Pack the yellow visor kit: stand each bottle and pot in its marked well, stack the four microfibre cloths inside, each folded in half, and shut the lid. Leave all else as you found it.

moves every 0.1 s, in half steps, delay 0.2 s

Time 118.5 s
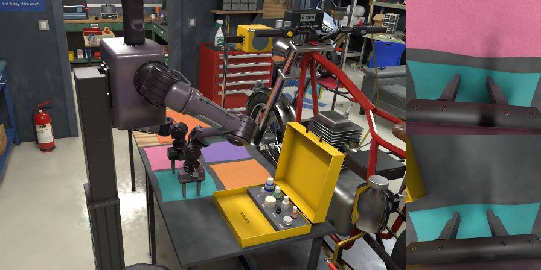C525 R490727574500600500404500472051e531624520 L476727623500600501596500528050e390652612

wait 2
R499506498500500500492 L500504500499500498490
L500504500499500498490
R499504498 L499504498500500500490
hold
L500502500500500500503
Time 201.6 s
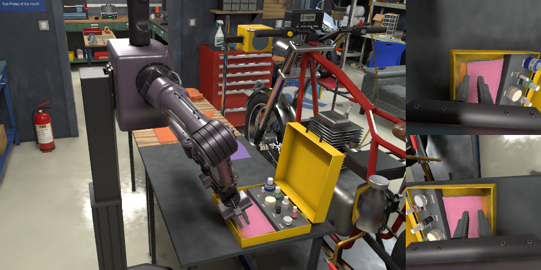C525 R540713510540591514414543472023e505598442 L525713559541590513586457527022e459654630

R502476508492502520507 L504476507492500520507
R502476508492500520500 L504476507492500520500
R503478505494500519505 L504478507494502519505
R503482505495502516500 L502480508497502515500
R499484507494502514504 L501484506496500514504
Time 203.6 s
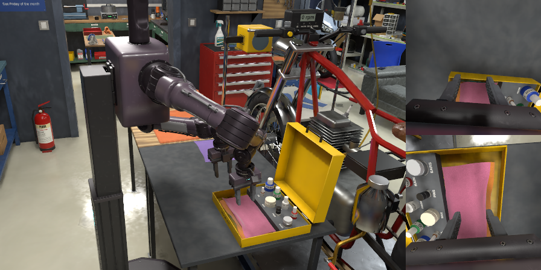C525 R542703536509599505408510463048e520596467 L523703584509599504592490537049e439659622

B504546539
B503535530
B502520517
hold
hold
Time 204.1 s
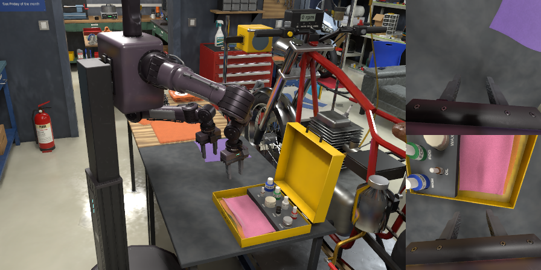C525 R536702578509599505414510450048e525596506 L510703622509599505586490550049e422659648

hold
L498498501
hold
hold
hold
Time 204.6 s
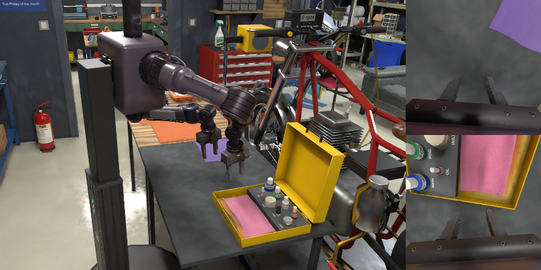C525 R537703576508599506414510450048e525596509 L511703620509599506586490550049e421659649

hold
hold
hold
R497498511 L498500513
R496498522500502500500 L500500525500502500500
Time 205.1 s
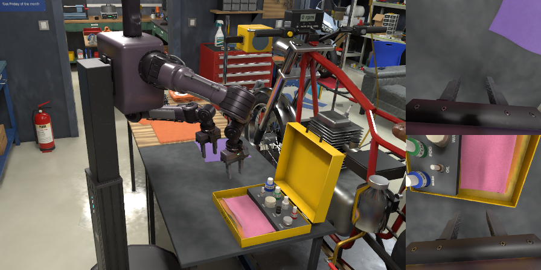C525 R537703577509599506414510449048e525596509 L511703621509599506586490550049e421659650

R495500534498504501500 L501500536498504501500
R497500545498504501500 L502500546498504501500
R496500556499506503500 L504502559499506503500
R496502565499508503500 L509502572499506503500
R496502574498508501500 L509502581499508503500
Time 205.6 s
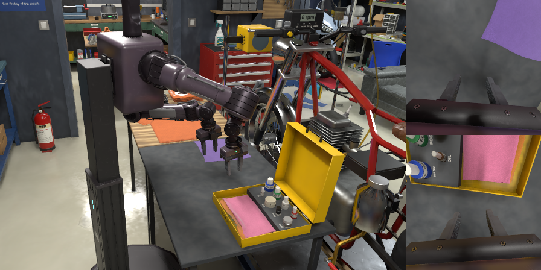C525 R536703584508600505413509451048e529598516 L511703629508600505587491548049e420659650

R496502582498508501500 L509502590499508503500
R493502585499508503500 L508502593499508503500
R494502587499508503500e518514590 L508502593499510503500
R493502585499508503500e514508590 L510502592501510502500
R496502586499508503500e505516590 L508504593499508503500
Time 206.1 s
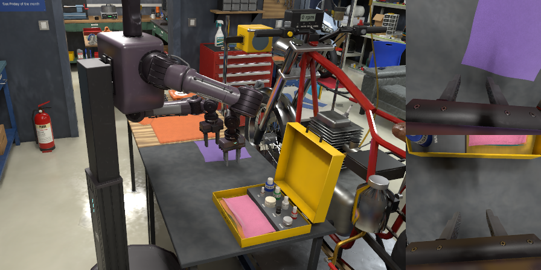C525 R536704605506600503409507458048e536604536 L514704652505600503591494542049e421659650

R495502584499510503500e498516587 L508502593499508503500
R495502584499510503500 L510502592499508503500
R496500586499508503500 L510502592499508503500
R493504585499508503500 L508504593499510503500
R494506587499510503500 L509506590501510502500
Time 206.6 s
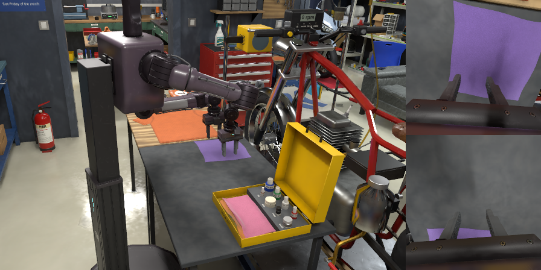C525 R535705629503600502406503466048e537608560 L517705678502600501594497534049e429657654

R498512585499510503500 L510510587501508502500
R502520576498506501500 L510520578500506500500
R505530565 L511528564500502500500
R505538547 L509536547
R505540531 L508540532
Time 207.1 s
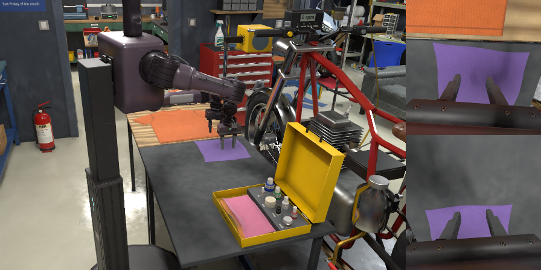C525 R535710655500600499403499474048e528611585 L521710704500600500597500526049e438651666

R507540517 L503540519
R505538509 L503538510
R502534504 L500536504
R500532500 L498530501
R498524496 L498522496
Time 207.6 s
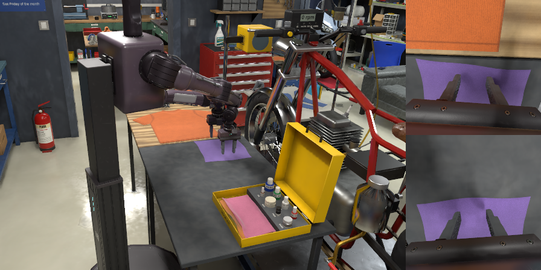C525 R536721662500600499404500474048e516616600 L523722712500600500597500526049e443646673

R495514496 L498514496
R497504495502502499500 L498506496
hold
hold
hold
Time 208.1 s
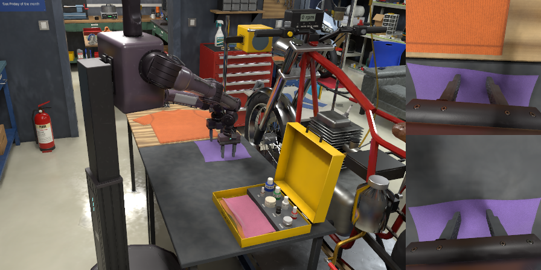C525 R536727663500600500403500475048e508619605 L523727712500600500597500526049e445644675

hold
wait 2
L497496495
hold
hold
L498498496
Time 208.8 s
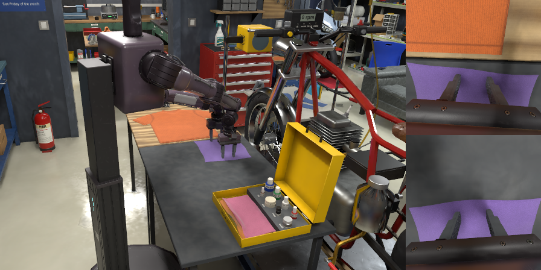C525 R537727663500600500403500475048e509619605 L523727712500600500597500526049e444645675

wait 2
R496500493 L498500496
R494502494 L498502496
R493502495 L496504497
R494504492 L496506497
L496508497
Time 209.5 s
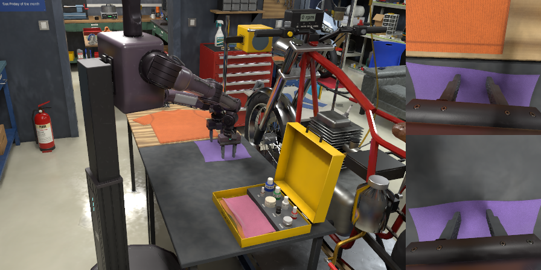C525 R537727663500600500403500475048e507620605 L523727711500600500597500526049e445644675

R494504494500500500503
R494504494500500500503
R493504495500500500503
R494504494500500500503 L496506497
R493504495500500500503
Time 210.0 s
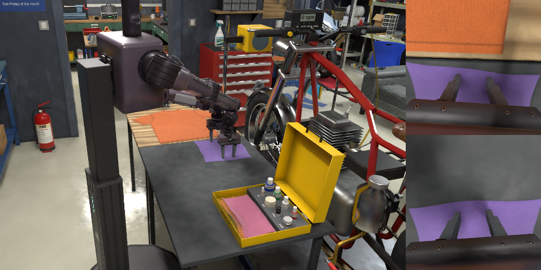C525 R537727663500600500403500475048e505620607 L523727711500600500597500526049e445644675

R492504493
R492504493500500500490 L496504497499500498490
R492504493500500500490 L496504497499500498490
R492504493500498500490 L496504497500500500490
L496506497
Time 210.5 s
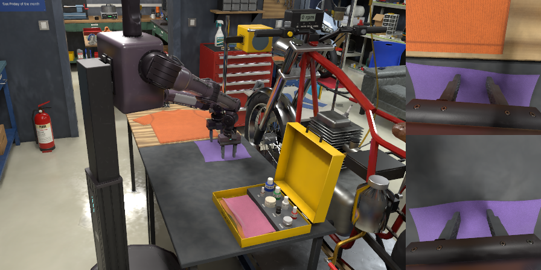C525 R537727663500600500403500475050e505620607 L523727711500600500597500526049e445644675

R496502493500500500490 L498506496500500500490
R497502495500502500490 L498506496500500500490
R497504495500500500490 L498506496500500500490
R496504493502500499490
R496504493502500499490 L498506496500500500490
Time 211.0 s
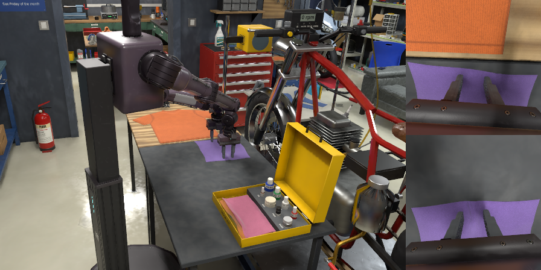C525 R536727663500600499403500474033e504620608 L523727711500600500597500526040e445644675

R498502492500500500490 L498506496500500500490
R499502494500500500490 L498506496497500499490
R499504494500500500490 L496506497497500499490
R497504495500500500492 L496506497500500500490
R496504493500500500495 L496506497500500500490
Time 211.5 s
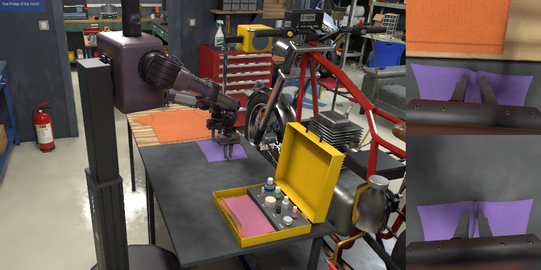C525 R536727663500600500403500474011e505620607 L523727711500600500597500526023e445644675

L496506497500500500492
R501502493 L499506498500500500493
hold
R501504493
L496504497
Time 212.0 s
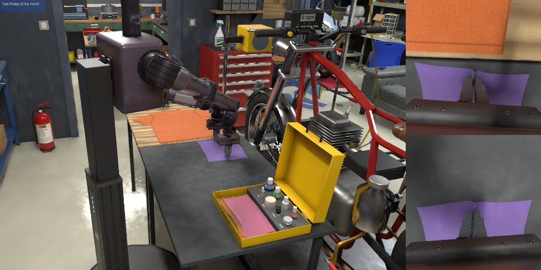C525 R536727663500600500403500474004e503620609 L523727711500600500597500526005e446644675

hold
hold
L498506496
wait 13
L496504497
hold
L498506496
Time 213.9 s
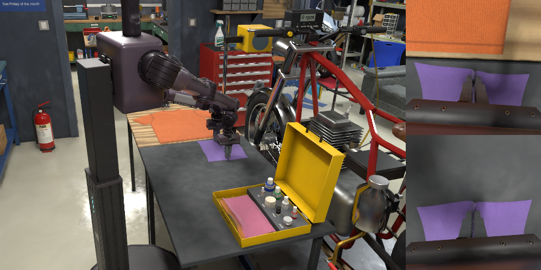C525 R536727663500600500403500474004e502620609 L523727711500600500597500526005e445644675

hold
R501502493
hold
R499504494
hold
hold
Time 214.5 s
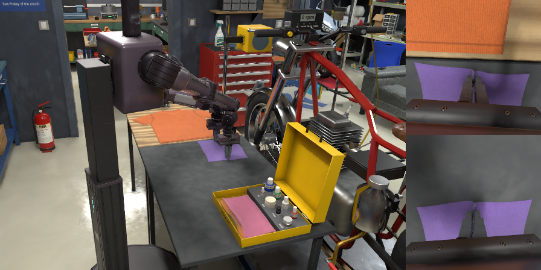C525 R536727663500600499403499474004e502620609 L523727711500600500597500526005e445644675

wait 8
Re518500486
Re518500486
Re503502494
hold
R499498494 L496500497
R501492493 L496492497
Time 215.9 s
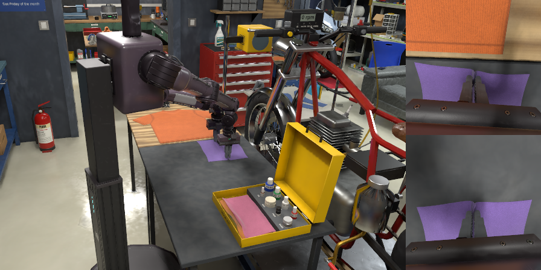C525 R536727663500600500403500474004e505620607 L523727711500600500597500526005e445644675

R501480493 L498482496500500500495
R496468493 L498470496
R496458493502502499500 L495460496
R494452492 L495452496500502500500
R496446493 L498448496
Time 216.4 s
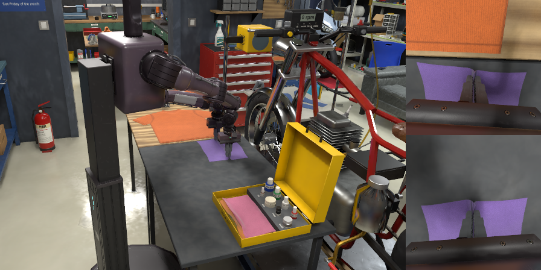C525 R537724663500600500403500474003e513617602 L523724712500600500597500526003e444646674

R496446493e522484482 L498446496
R491446491500500500500e523484479 L490448494
R484448486501498497500e527478474 L482450487499498498500
R475452479502496492500e531478465 L472452481502496495500
R465456473503494489500 L462456475504496491500
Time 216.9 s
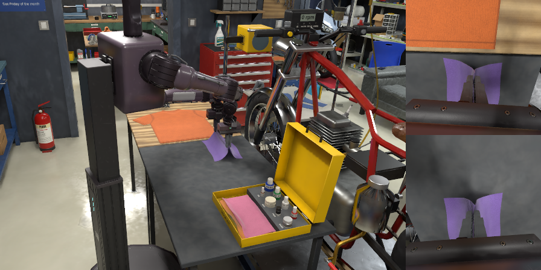C525 R536711662500600500403501475003e523612594 L522712711500600500597500525003e441648671

R463460472503494489500 L455462472505494488500
R465464473503494489500 L453464471503494489500
R467468477503494489500e514478484 L456468473503494489500
R470470477502496490500e513466491 L460470476503494489500
R473474478502496492500e510466497 L463474477502496492500
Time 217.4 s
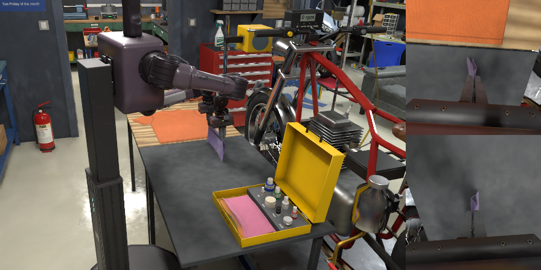C525 R527698656510599504405511470003e531607584 L512699704509600503595490529003e430656659

R474476480501496493500e509464500 L466476479502496492500
R477478483502496495500e504464507 L472478481503496494500
R479482486502496495500e505464504 L475480484502498495500
R484484486502498495500e501472506 L479484486500498496500
R487486489500498496500e499480507 L481488490501498497500
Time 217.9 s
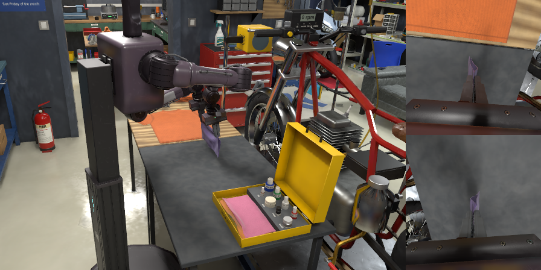C525 R520691651518598508408519467003e534597582 L502691699518598506592481534003e420659648

R489490492e500486504 L486488491503498496500
R492494493 L489492492
R495496496
hold
hold
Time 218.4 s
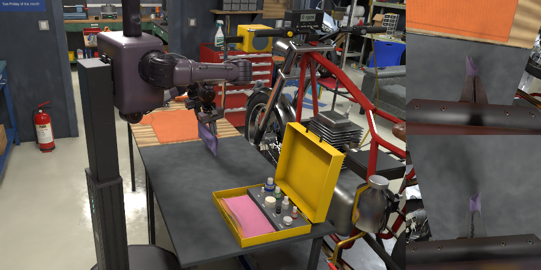C525 R517688649521597508409522465003e534592583 L498688696521597508591478535003e416660643

hold
hold
R498498496
R497498495
L500500500
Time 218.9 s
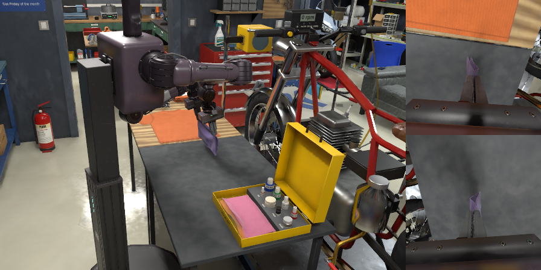C525 R517688649521598508409522465003e534592583 L498688696521598508591478535003e416660643

hold
L498498501
hold
hold
hold
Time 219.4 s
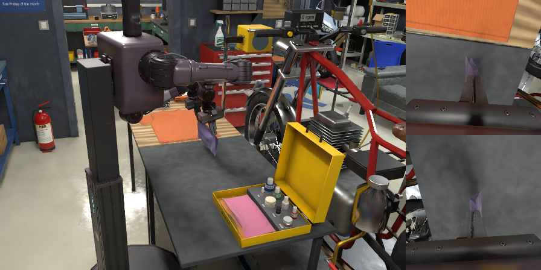C525 R516688648520598508409522465003e534592583 L498688696521598507591478535003e417660643

hold
hold
hold
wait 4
B500498498
B499489491
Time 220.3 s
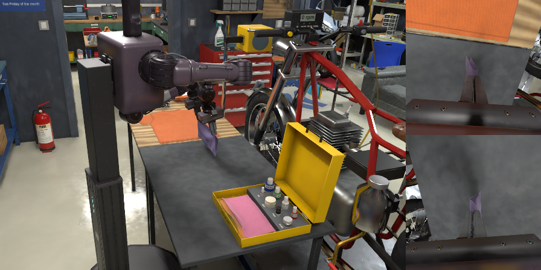C525 R516688648520598508409522465003e534592583 L498688696521598507591478535003e417660643

R500500496 B497475479
R505500488502500499500 B494462467
B492453459
R503498485 B492448455
B492448455
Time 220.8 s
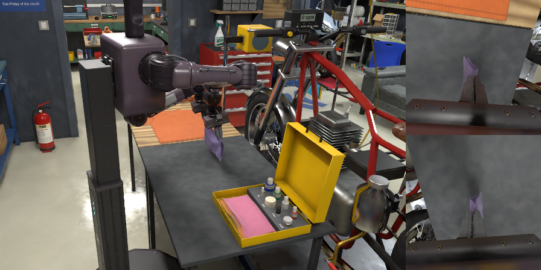C525 R525688630522597507407523472003e538592566 L511689679522598505593478528003e423660635

B492454459
B494463467
B496475477
B498488489
hold
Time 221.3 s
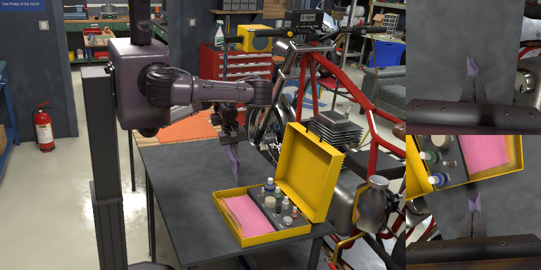C525 R539688588522597504403523487003e541592524 L532688639522598503597478513003e439660609

hold
hold
hold
hold
hold
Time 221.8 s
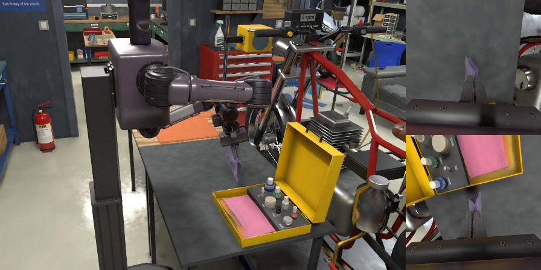C525 R539688588522597503403523488003e541592519 L533688638522597502597478512003e441660606

hold
hold
hold
L497498499
hold
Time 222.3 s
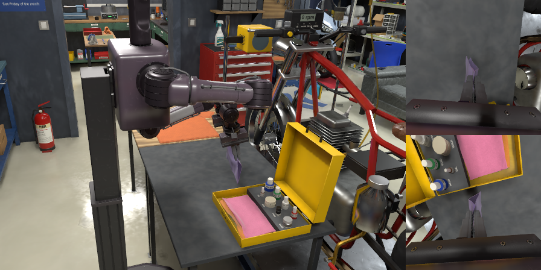C525 R539688587522597504403523488003e541592519 L533688637522598502597478512003e441660606

hold
hold
hold
hold
hold
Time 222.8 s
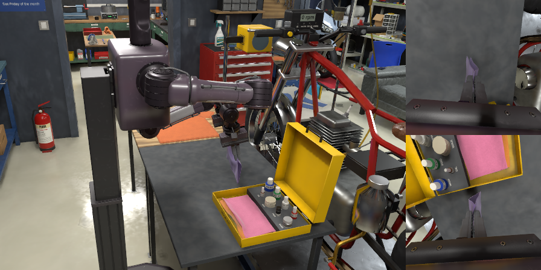C525 R539688587522597504403523488003e541592519 L533688637522598502597478512003e441660606

R501498493 L499500494
R501498486 L500498487
R502498478500498500500 L500498479500498500500
R504498473 L502498474
R507500467501498497500 L503498467501498497500
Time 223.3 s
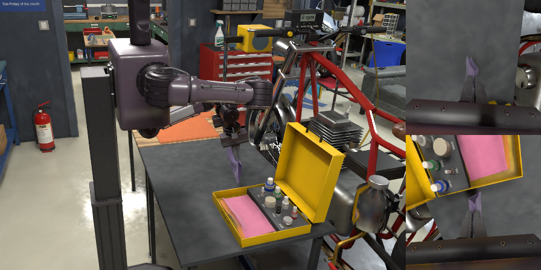C525 R540688586522597504403523488003e541592518 L533688636522598502597478512003e441660606

R510500459501498497500 L504498460501498497500
R510498451499496498500 L505498450501496497500
R512498446499496498500 L507498444501496497500
R515498438501496497500 L507498437501496497500
R516498433501494497500e496484428 L508498430501496497500
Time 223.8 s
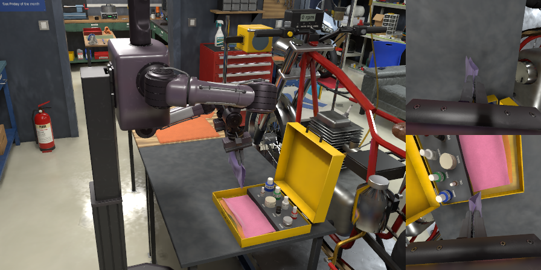C525 R543688574524597504404524485003e542591507 L535688624524597504596476515003e438660608

R518498427499494498500 L509498423501494497500
R518498423499494498500 L510498420498494496500
R520500422501494497500 L510498420498494496500
R520498422501494497500 L508498421501494497500
R517498425501496497500 L507498424501496497500
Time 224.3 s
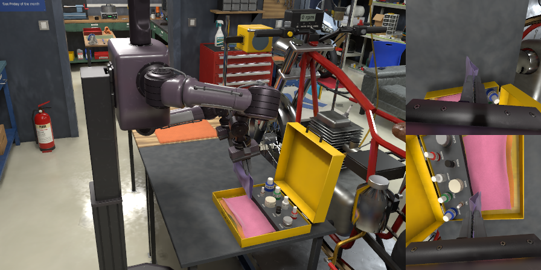C525 R548688555525597506406526480003e540588487 L538688604526596505594474520003e438660615

R516498433500496496500e465490435 L507498428501496497500
R515498438500494496500 L507498435499496498500
R513498443 L505498441498496496500
R510498447499496498500 L505496445498496496500
R511498453499496498500 L505498450501496497500
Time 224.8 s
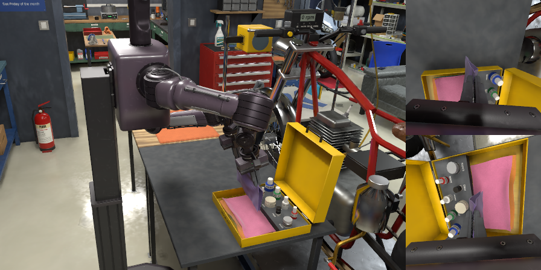C525 R554688535528596508408529475003e530586465 L541688584527596508593472525003e447659619

R512500458499496498500 L504500457501496497500
R512502462501496497500 L505500463501496497500
R512502467501496497500 L505502468499496498500
R512504471 L507504471499498498500
R513508477501500497500 L510506476
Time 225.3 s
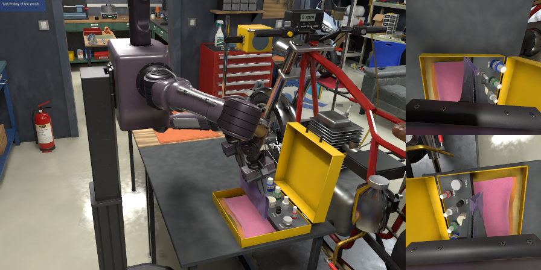C525 R558688523529595509409531472003e520586453 L543688571529595510591469528003e455657618

R515512485 L514512484501500497500
R517514493501500497500 L517516493500500496500
R520516503500500496500e515500512 L517518502500500496500
R517518507500500496500e518500517 L517516507
R515514508 L516514509501500497500
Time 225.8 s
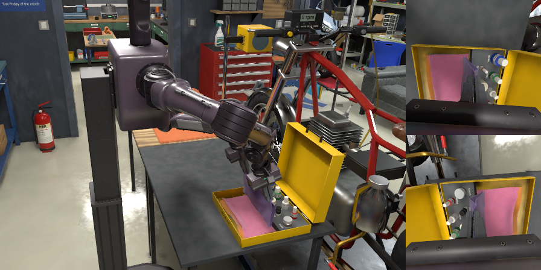C525 R563692518531594510410533471003e517587450 L547692566531594510590467529003e460655616

R514510506501500497500 L515512508500500496500
R517506507502500495500 L517508507502500495500
R519506506 L517506507
R515506508501500497500 L514504506501500497500
R505504504501500497500 L505504504500500496500
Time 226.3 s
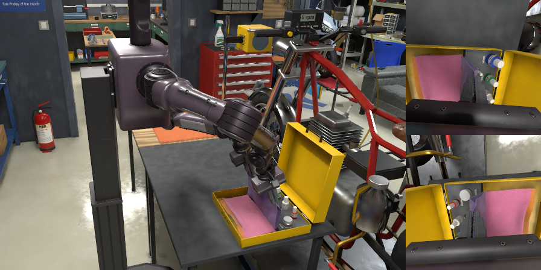C525 R568695520534593511411536472003e520588453 L553696568534593511589464528003e463653618

R493504499 L494506501
R482504496e492510493 L483504498
R478504496e488514486 L477504494
R477504494e488512490 L477504494
R478504493e492504493 L478504496
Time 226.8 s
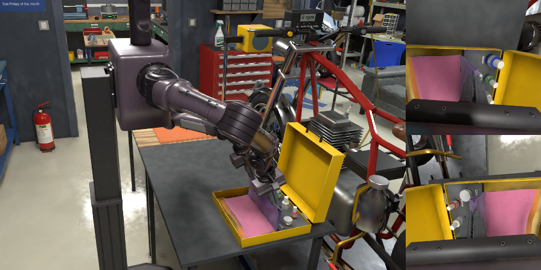C525 R568697520535593512412537472003e520589454 L552697568536593511588462528003e464653620

R479504495e494500494 L478506496
R478504496 L478508496
R478506496501500497500 L478508496
R477510494 L477510494
R478514493501500497500 L478514493501500497500
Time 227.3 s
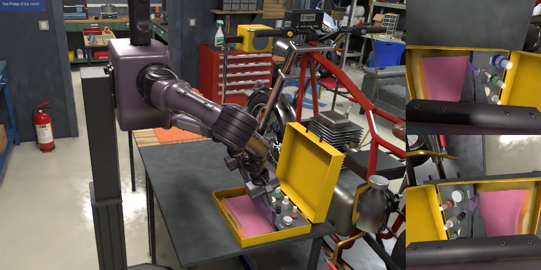C525 R563699518535593511412537472003e517591451 L547699566536593511588462528003e461654621

R479516495501500497500 L480516497503500496500
R480516497501500497500 L481516499501500497500
R483514498501500497500e490514494 L483514498501500497500
R486510499 L486510499
R490508498501500497500 L490506498499500498500
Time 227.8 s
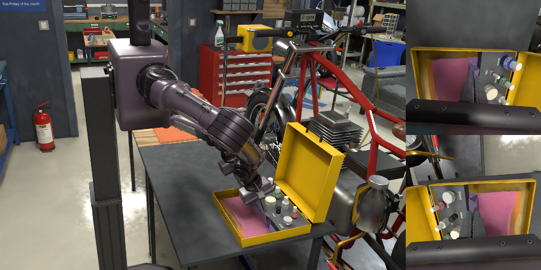C525 R557704516538592512413540472003e515592449 L542704565538592512588461528003e460654625

R495502498 L493504499499500498500
R496500500 L496500500
hold
hold
hold
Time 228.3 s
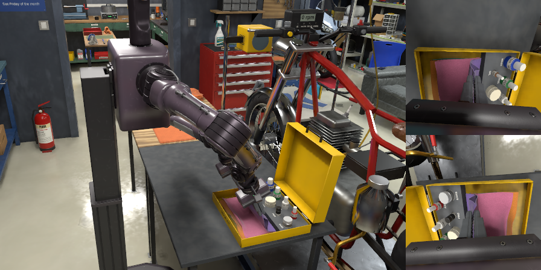C525 R556705516539591513413541472003e513594448 L540705564539591512587459528003e460654626

hold
hold
R497496504
hold
hold
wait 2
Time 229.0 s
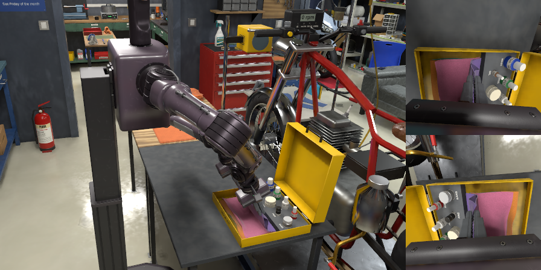C525 R556705516539591513413541472003e513594448 L540705564539591512587459528003e460654626

hold
R493504499 L494504501
R490510498499500498500 L490508498501500497500
R485516497 L486514499
R482518496500500496500 L483520498501500497500
R478522493502500495500 L478524496500500496500
R477524494e488518495 L477524494502500495500
R477524494502500495500e492516498 L477524494502500495500
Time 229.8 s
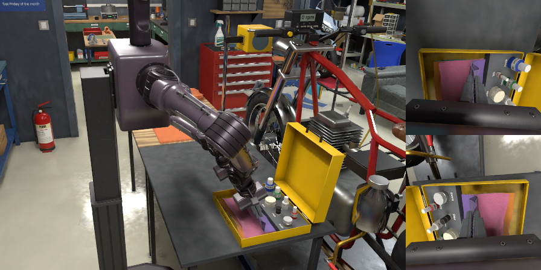C525 R554708515540591512413542472003e513595448 L538708564540591513587458528003e460654628

R477524494e498512501 L479524495
R479522495500500496500 L480524497501500497500
R480520497500500496500 L480520497500500496500
R482516496e492514498 L480516497
R482514496 L482514496
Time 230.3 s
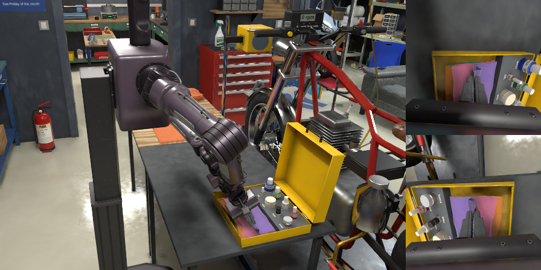C525 R548716513544589513415546473003e511599447 L532716562544589514585454527003e462652631

R479512495 L482512496
R482510496 L482512496
R483510498 L483510498
R488506499 L486506499
R493502499 L493502499
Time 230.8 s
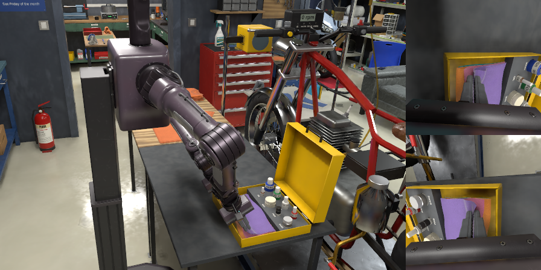C525 R543720512545588514416547473003e510602447 L528720560545588514584453527003e462652631

hold
hold
hold
R498498501500500500510 L496498502502500499511
hold
L498498501500500500500
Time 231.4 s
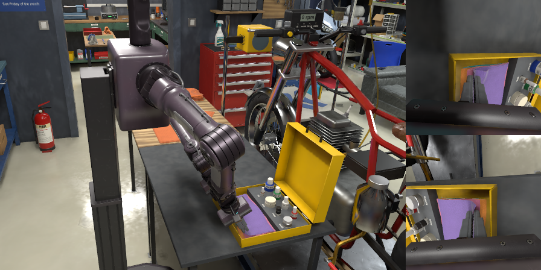C525 R542721511545588514416547473003e510603447 L526721560545588514584453527003e462652631

hold
hold
hold
R496494500 L496496500
R493490499 L493490499
